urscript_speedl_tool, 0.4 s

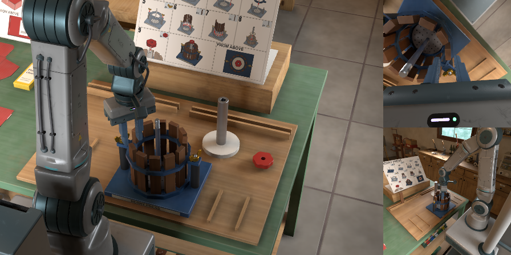R -137 993 1102, -1 100 1, -89 0 -46, 26. Base. Camera 1186, 0 66 75, 100 -1 0

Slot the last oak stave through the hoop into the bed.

speedl(in_tool([-0.183, -0.063, -0.066, 0.00, 0.01, -0.48]), a=5)
rq_move(188)
set_base([0.000, 0.000, 0.000])
